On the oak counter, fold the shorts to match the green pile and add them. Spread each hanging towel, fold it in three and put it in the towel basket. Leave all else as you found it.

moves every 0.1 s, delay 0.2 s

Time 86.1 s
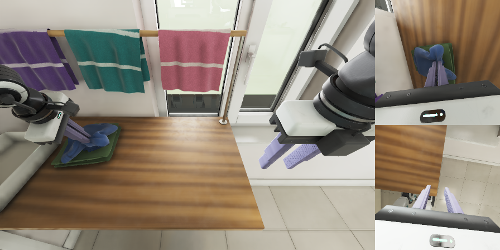C542 R551572295500598517600500500046e623515265 L413594334495595531509532406004e371526254 E500542

L503498499485501499500
L503498499485502499500
L503498499485502499500
L502498499486501499500
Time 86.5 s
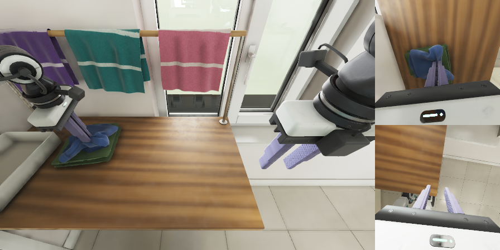C542 R551572295500598517600500500046e623515264 L414592333498600507507507400004e377523264 E500542

L502498499487501499500
L502498499488501499500
L502499499489501499500
L501499499491501500500
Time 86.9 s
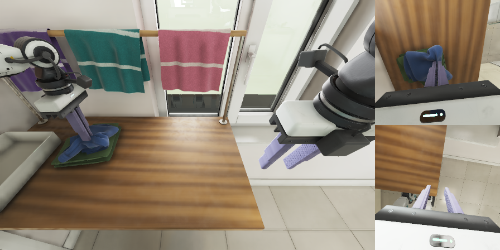C542 R551572295500598517600500500046e623515265 L415592333500599488505488401004e384522274 E500542

L501499499494501500500
L501499500497501500500
hold
L500500500499500500500
